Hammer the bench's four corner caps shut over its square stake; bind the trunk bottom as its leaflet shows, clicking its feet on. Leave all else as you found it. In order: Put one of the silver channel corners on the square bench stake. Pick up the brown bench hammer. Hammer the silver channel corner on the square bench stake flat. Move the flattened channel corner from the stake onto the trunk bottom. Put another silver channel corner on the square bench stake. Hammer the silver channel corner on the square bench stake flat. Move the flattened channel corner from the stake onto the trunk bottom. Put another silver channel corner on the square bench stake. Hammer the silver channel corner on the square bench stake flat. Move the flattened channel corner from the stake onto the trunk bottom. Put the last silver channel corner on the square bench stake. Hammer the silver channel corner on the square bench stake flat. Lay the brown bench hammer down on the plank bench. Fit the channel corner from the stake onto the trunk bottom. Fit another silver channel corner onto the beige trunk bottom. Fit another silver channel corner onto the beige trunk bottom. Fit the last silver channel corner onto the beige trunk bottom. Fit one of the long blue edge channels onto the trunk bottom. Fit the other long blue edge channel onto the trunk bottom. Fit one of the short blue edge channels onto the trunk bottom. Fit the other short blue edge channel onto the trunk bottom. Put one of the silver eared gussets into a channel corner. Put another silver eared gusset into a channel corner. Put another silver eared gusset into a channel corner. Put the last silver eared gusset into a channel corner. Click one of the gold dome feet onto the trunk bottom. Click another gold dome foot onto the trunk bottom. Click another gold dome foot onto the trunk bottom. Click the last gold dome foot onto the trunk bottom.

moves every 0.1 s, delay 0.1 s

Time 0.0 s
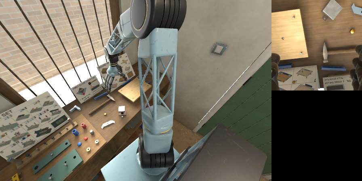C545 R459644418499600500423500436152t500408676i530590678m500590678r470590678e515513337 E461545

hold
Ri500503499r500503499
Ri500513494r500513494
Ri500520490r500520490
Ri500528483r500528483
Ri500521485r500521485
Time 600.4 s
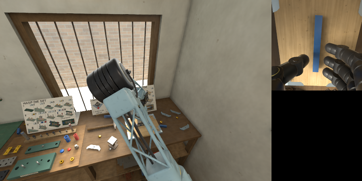C533 R510684409500600500525500403030t500472676i530525678m500525678r470525678e482539326 E488533

R494518499
R497514499
R499512499
R500509500
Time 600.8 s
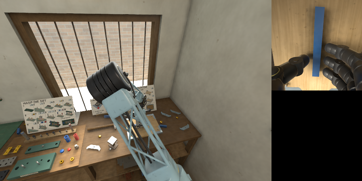C533 R508692408500600500525500403030t500472676i530525678m500525678r470525678e479543330 E488533

Rt500501500
Rt500504500i500496500m500496500r500497500
Rt500507500i500493500m500493500r500493500
Rt500510500i500490500m500490500r500490500
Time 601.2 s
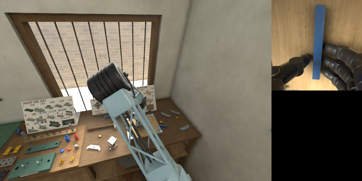C533 R508693409500600500525500403026t500474676i530524678m500523678r470524678e480543330 E488533

Rt500507500i500495500m500495500r500494500
Rt500505500i500495500m500495500r500495500
Rt500502500i500499500m500499500r500500501
Rt500508497i500495498m500496498r500497499
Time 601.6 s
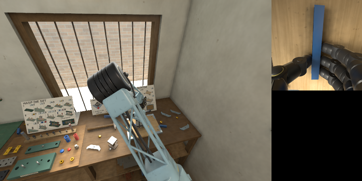C533 R508693409500600501525501403013t500480676i530516678m500516678r470516678e480543330 E488533

Rt500515494i500492497m500492497r500493497
Rt500519492i500490496m500490496r500490496
hold
R500498499
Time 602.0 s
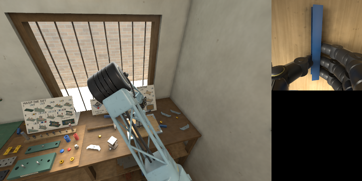C533 R508693408500600500525500403007t500484674i530514677m500514677r470515677e480543331 E488533

R500493499t500515494i500491497
R500487500500501500500m500490497
R501483500
R501478500500496500500
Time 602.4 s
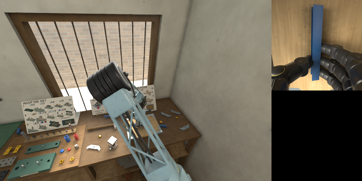C533 R508690408500600500524500403007t500484675i530514678m500514677r470515677e480541328 E488533

R500473500500489500500
R501471495500483500500
R504471488500479500500
R509478472500480500500
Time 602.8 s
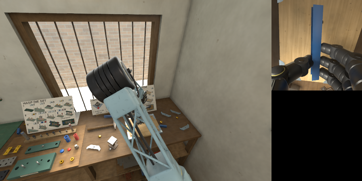C533 R508680408500600500537500407007t500484675i530514678m500514678r470515677e484536323 E488533

R515489453500484500500
R519499439500488500500t500514494m500491496r500492497
R520502435500489500500
R519511438500488500500
